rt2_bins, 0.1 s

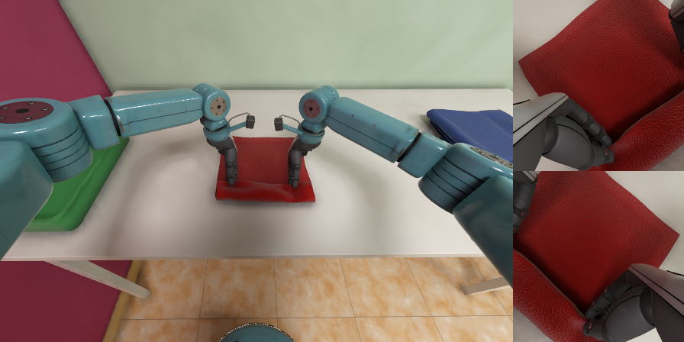R 518 -105 832, -67 9 -74, 74 0 -67, 1, tips 14 36 125, 20 52 126, 5 51 124. L 525 69 833, -67 -9 -74, -74 0 67, 1, tips 14 -37 126, 21 -53 125, 4 -54 126. Base. Head 0 50. Camera 172 0 1292, 64 0 -77, 0 -100 0

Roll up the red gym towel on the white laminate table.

0 128 128 129 128 121 128 255 128 127 129 128 128 128 128 128 128 128 128 129 128 121 128 255 128 129 128 128 127 129 128 128 127 128 128 128 128 128
